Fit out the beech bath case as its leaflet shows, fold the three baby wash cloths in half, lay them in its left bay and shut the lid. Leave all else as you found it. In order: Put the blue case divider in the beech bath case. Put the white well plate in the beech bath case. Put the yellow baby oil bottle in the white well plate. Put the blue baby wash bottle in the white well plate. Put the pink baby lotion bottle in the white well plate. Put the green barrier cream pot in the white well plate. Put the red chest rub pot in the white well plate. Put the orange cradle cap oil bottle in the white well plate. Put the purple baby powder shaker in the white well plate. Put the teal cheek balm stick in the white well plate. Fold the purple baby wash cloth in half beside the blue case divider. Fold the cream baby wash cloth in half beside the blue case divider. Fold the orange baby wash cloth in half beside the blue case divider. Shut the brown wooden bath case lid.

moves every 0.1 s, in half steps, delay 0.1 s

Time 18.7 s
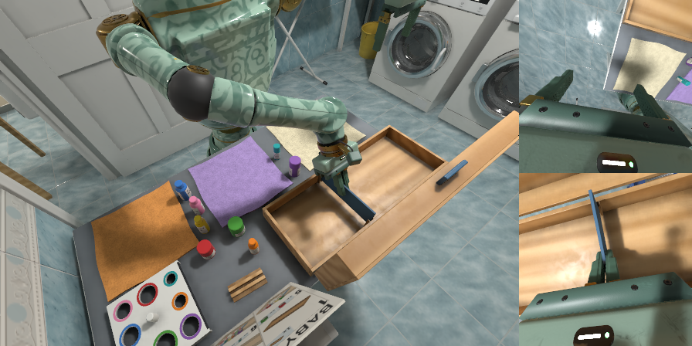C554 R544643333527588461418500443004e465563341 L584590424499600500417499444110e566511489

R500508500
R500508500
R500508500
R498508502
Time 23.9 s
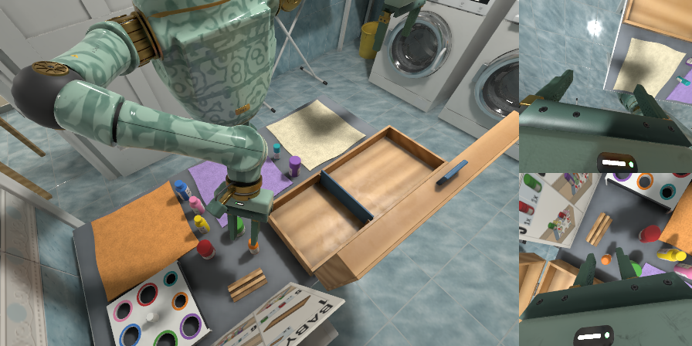C554 R477629296487591460405501532037e420548323 L584590424499600500417499444110e566511489

R414510445500532502500
R416512444500532500500
R416516444500532500500
R418516444500532500500
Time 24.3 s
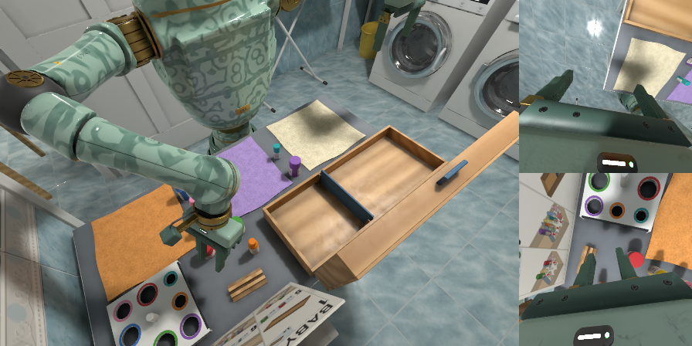C554 R460631284478591464415501553037e410550322 L584590424499600500417499444110e566511489

R418516444500532500500
R420518444500532500500e471530498
R420518444500532500500e472532500
R422518446498532500500e482532498
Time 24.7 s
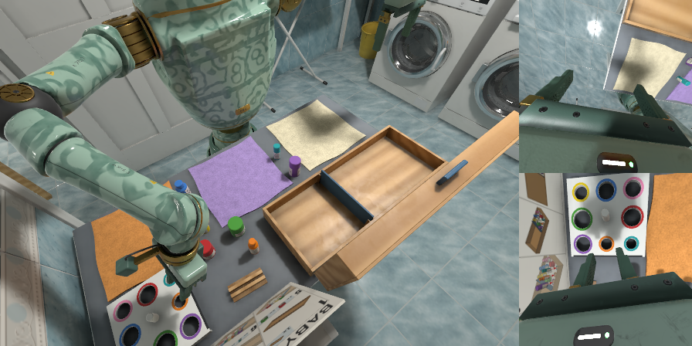C554 R443635273471591471430500571037e402554322 L584590424499600500417499444110e566512489

R436514456498526500500
R454510470500518502500
R476504483500510502500
hold
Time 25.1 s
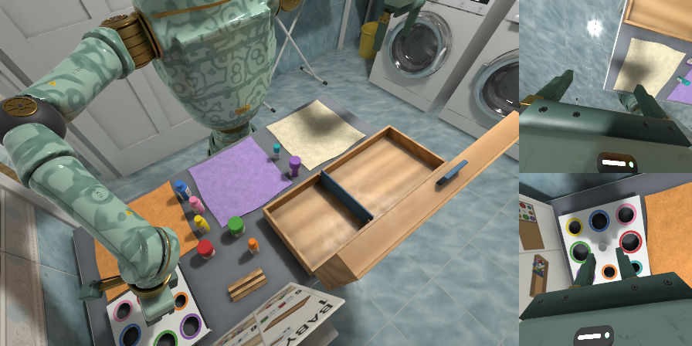C554 R430638264465591477444500583037e400559322 L584590424499600500417499444110e566511489

hold
hold
R496506499
R493514495498500498497
R489524491
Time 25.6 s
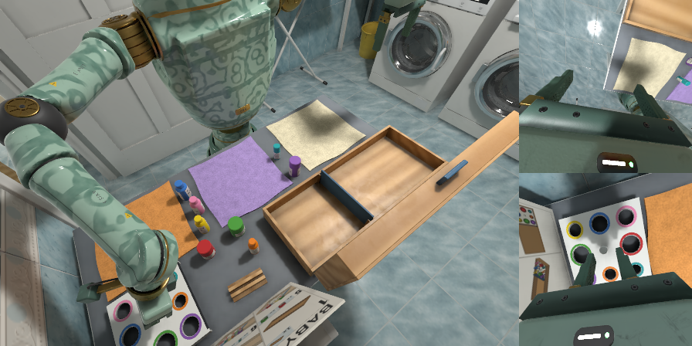C554 R430638264465591476444500583037e400560322 L584590424499600500417499444110e566511489

R489528489500502500497
R487532490500502500500
R488530487
R489526489
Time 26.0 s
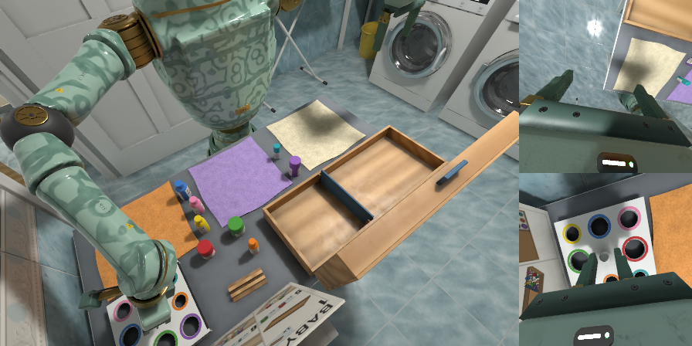C554 R428644262465591476444500583031e401563322 L584590424499600500417499444110e566511489

R493518493
hold
hold
hold
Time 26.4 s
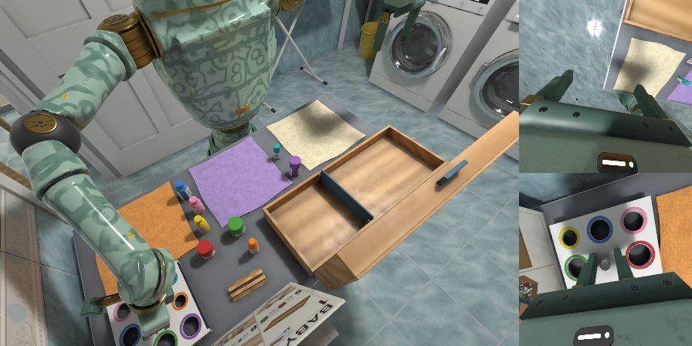C554 R426648260465591476445501583031e402566322 L584590424499600500417499444110e566511489

R498500500
R498500500500502500469
hold
R500500502500500500500
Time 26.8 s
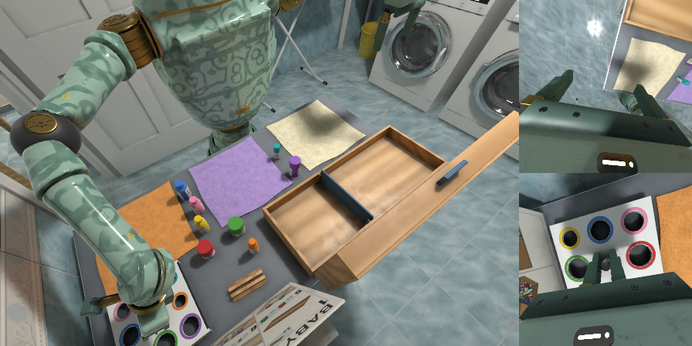C554 R426648260465591476445501584016e402566322 L584590424499600500417499444110e566511489

hold
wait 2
R500486502
R498470502
R498450502
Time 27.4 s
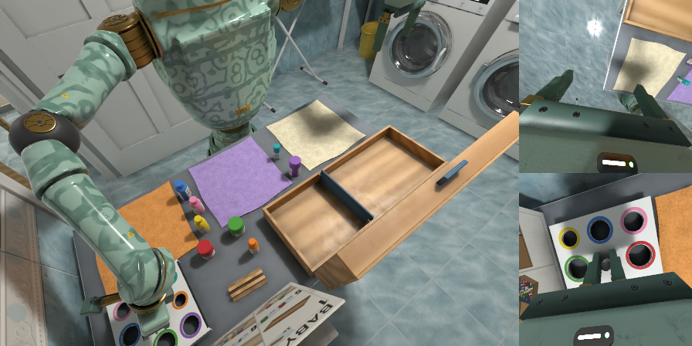C554 R426647260465591476445501583016e402566322 L584590423499600500417499444110e566511489

R499440504
R499434504
R501434506
R508440511500496500500
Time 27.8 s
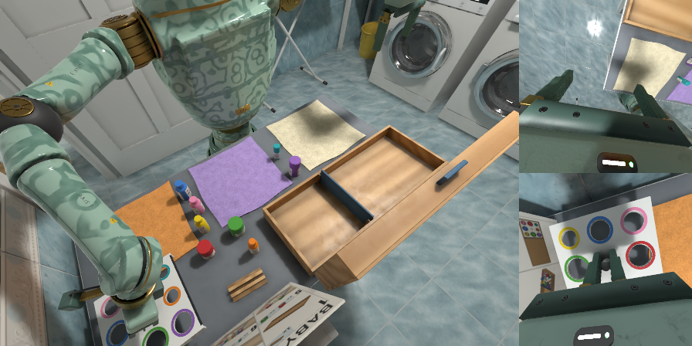C554 R426635261465591476445501583016e398559322 L584590424499600500417499444110e566511489

R518450518500490500500
R534468526500482500500
R549484534500474500500
R555494537500470500500
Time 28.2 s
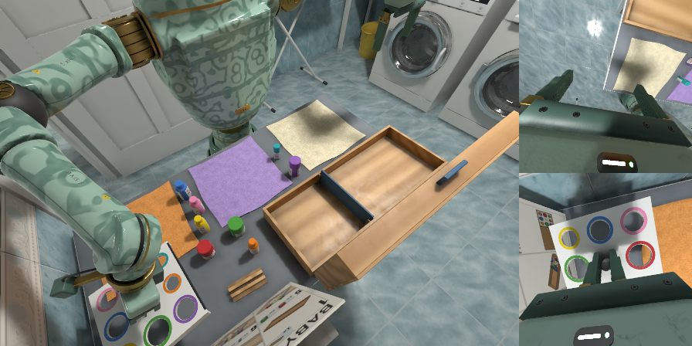C554 R431626265468591473437501578016e395553324 L584590424499600500417499444110e566511489

R556496539500470500500
R556496539500470500500
R558496539500470500500
R558496541500470500500
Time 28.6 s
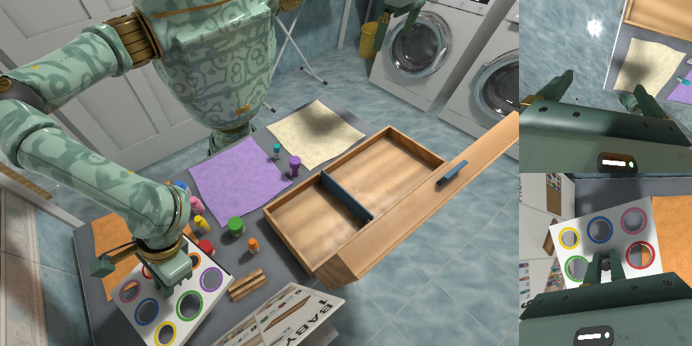C554 R443626273475590466421501562016e396551324 L584590424499600500417499444110e566511489

R556496541500472500500
R558496539500470500500
R558496539500470500500
R558496539500470500500
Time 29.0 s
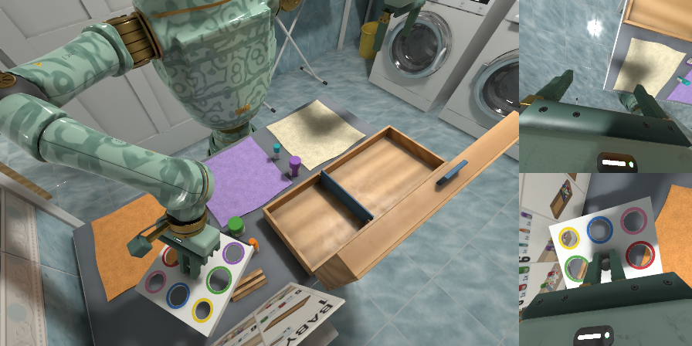C554 R456625282483590461409501541016e401550323 L584590424499600500417499444110e566511489

R558496539500470500500
R559498537500470500500
R562498538500470500500
R563498538500472500500
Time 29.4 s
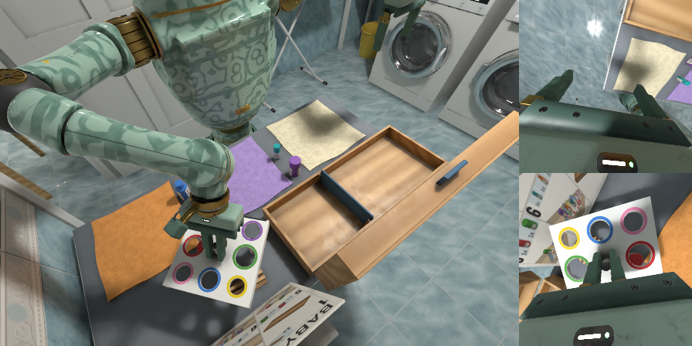C554 R469625289492590458402501520016e406549323 L584590424499600500417499444110e566511489

R563498538500470500500
R565500538500470500500
R565500536500470500500
R567500536500470500500
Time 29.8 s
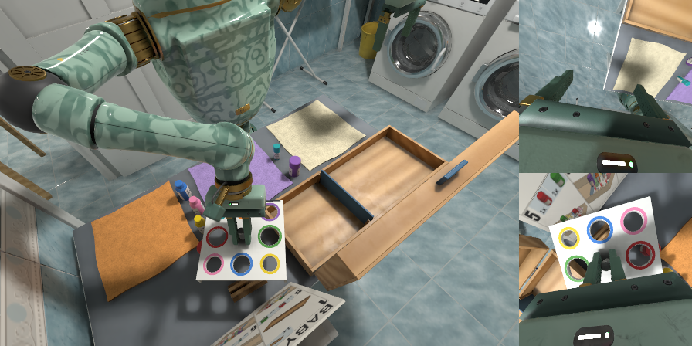C554 R481625296500590457400500501016e413548323 L584590424499600500417499444110e566511489

R567500536500470500500
R567500536500470500500
R565500536500470498500
R565502536500470498500
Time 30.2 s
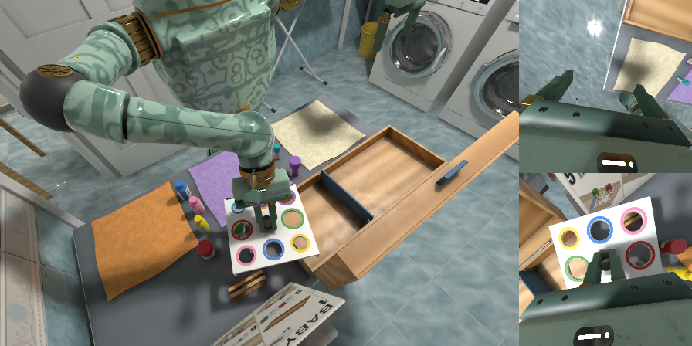C554 R495626303509590458402500480016e422549323 L584590424499600500417499444110e566511489

R567502534500470500500
R565504532500472500500
R560508528500474500500
R556514525500480500500
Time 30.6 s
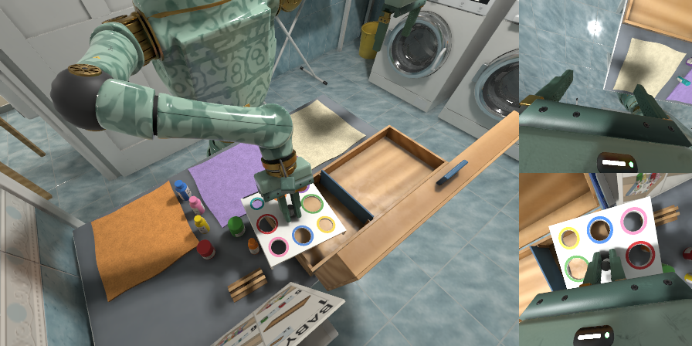C554 R511628310518590461409500458016e433551325 L584590424499600500417499444110e566511489

R553516521500484500500
R551520518500486498500
R548520514500488498500
R538518511500490500500
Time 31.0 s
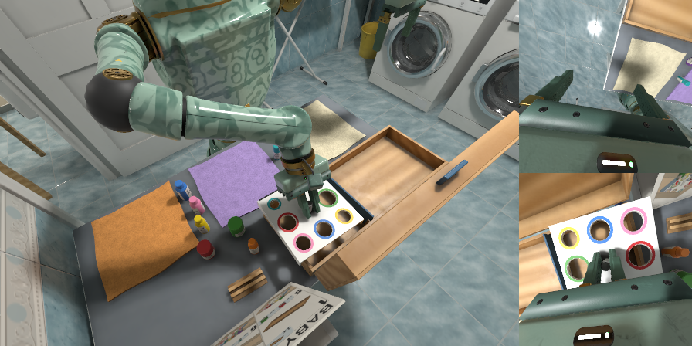C554 R522632314522590464414501448016e442555327 L584590424499600500417499444110e566511489

R527512509498492500500
R515506504
hold
hold
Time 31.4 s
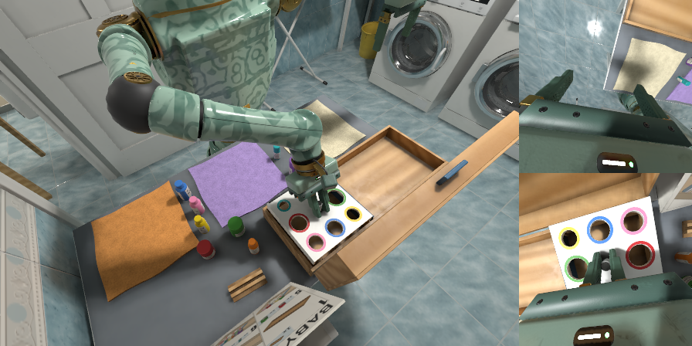C554 R526634315524590464416500445016e445557329 L584590424499600500417499444110e566511489

hold
hold
R498502502502500500500
R498504502
R498506500
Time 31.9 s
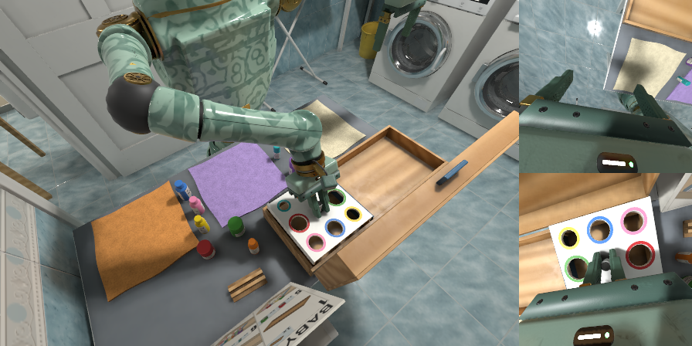C554 R526635315524590465416501445016e445558329 L584590424499600500417499444110e566511489

R498506500
hold
hold
hold
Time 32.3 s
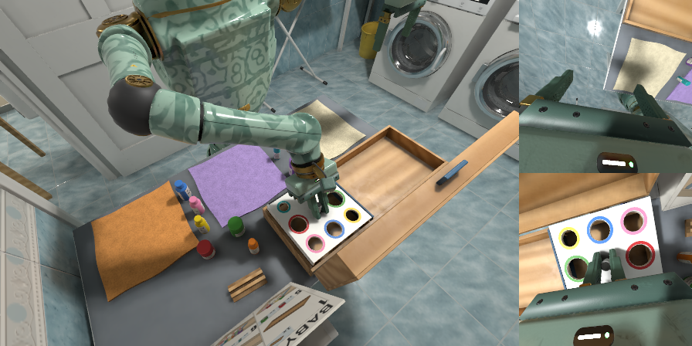C554 R525636315524590465416501445016e445558329 L584590424499600500417499444110e566511489

hold
R498498500
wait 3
R498498502500500502500
R498500502
R500502502
R500504500
R498502500
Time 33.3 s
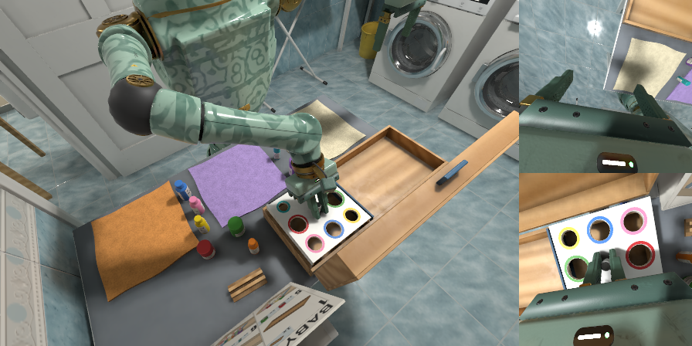C554 R525636315523591465416500445016e446559329 L584590424499600500417499444110e566511489

R498502502
R498504502
R500504500
R500504500
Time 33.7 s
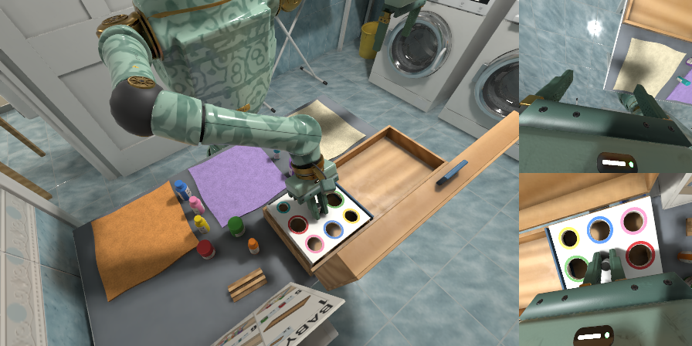C554 R525638315523591465416500445016e446559329 L584590424499600500417499444110e566511489

R500506500
R498508502
R498510502
R498510502
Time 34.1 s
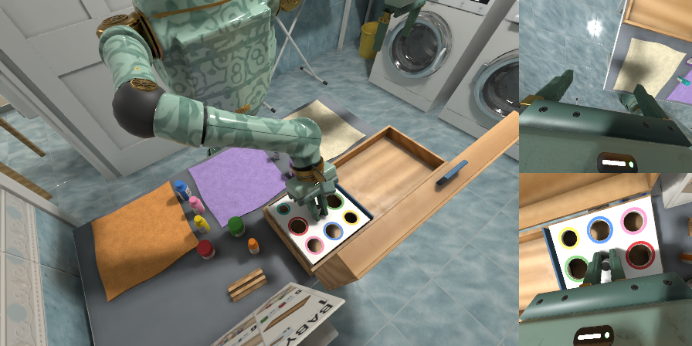C554 R525639315523591465416500445016e446560329 L584590424499600500417499444110e566511489

R500510500
R500508500
R500508500
R498508502
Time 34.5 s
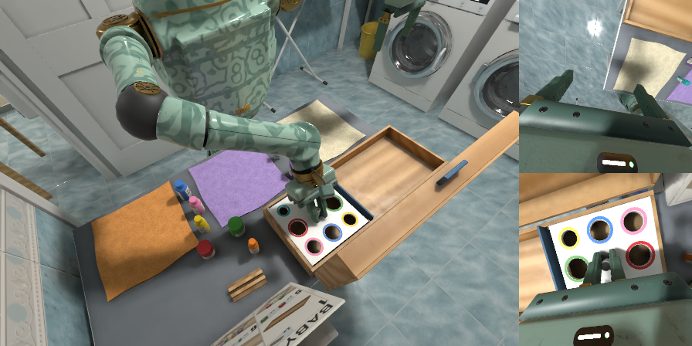C554 R525642315523591465416500445016e446562329 L584590424499600500417499444110e566511489

R498510502
R498510502
R500508500
R500508500
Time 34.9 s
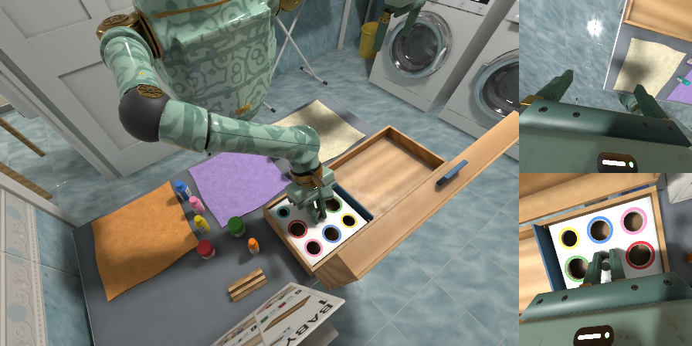C554 R525644315523591465416500445016e447564329 L584590424499600500417499444110e566511489

R500510500
R498510502
R498508502
R498506500
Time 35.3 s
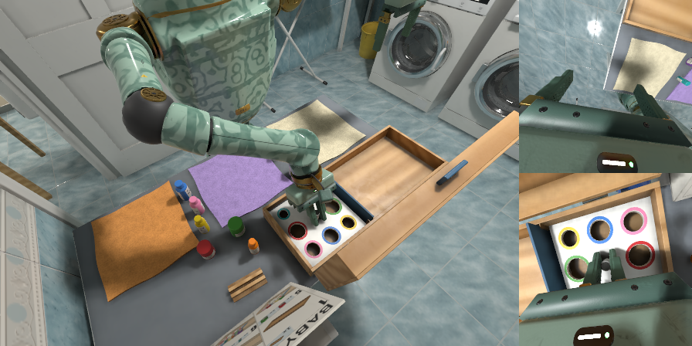C554 R525646315523591465416500445016e447565329 L584590424499600500417499444110e566511489

hold
R500498500
hold
hold
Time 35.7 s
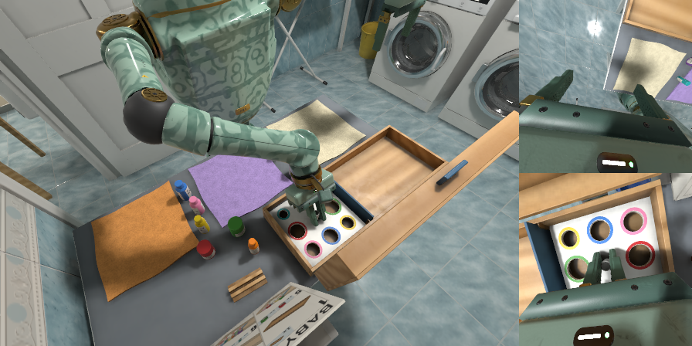C554 R525647315523591465416500445016e447565329 L584590424499600500417499444110e566511489

hold
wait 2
R498500500500500500516
hold
hold
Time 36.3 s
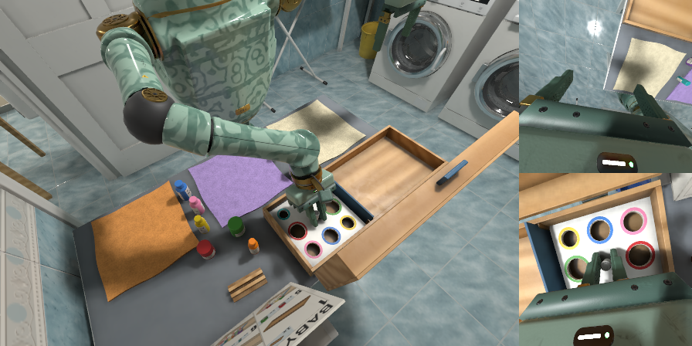C554 R525647315523591465416500445032e447565329 L584590424499600500417499444110e566511489

R500498502
hold
hold
hold
R496484501
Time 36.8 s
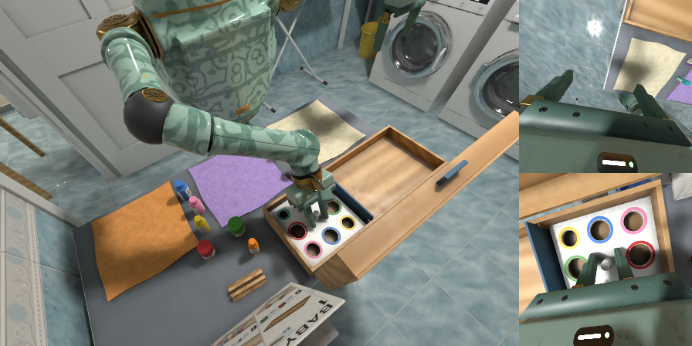C554 R525647315523591465416500445032e447565329 L584590424499600500417499444110e566511489

R494466503500500500504
R491446505
R483436506500500500506
R462440505500502500500
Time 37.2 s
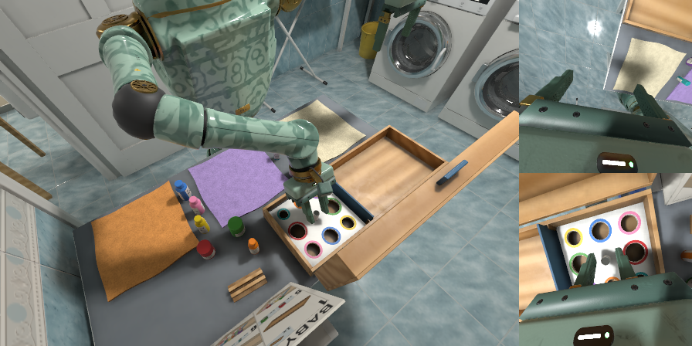C554 R523637316523591465416500445038e444558328 L584590424499600500417499444110e566511489

R438452504
R415474499502504500500
R401492497502506500504
R395502496500506502500
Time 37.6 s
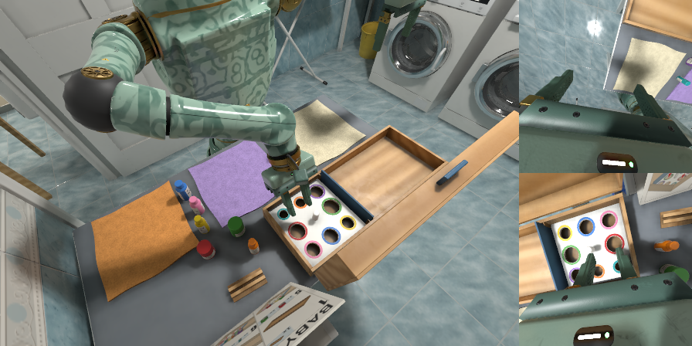C554 R507630316523591464415501448042e429551324 L584590424499600500417499444110e566512489

R393504498500506502500
R393504498
R393502496502506502504
R393502496502506502500
